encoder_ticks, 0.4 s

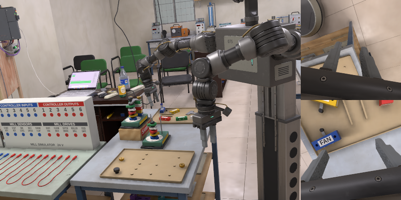R joints 79 81 -129 46 -62 37 -65, 213 -779 96, -13 19 -97, 82 57 0, 91. L joints 107 28 -122 97 -65 12 76, 550 250 228, 0 0 -100, 99 16 0, 36. Torso joints 832. Base. Camera 1254 1170 746, -44 -85 -27, -87 49 -12
2942,2965,586,2576,1337,2468,1311,91,3263,2371,663,3146,1309,2186,2913,36,832,0,0,2048

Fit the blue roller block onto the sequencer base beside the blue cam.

2721,2901,578,2410,1410,2643,1146,91,3263,2372,663,3147,1309,2186,2913,36,832,0,0,2048
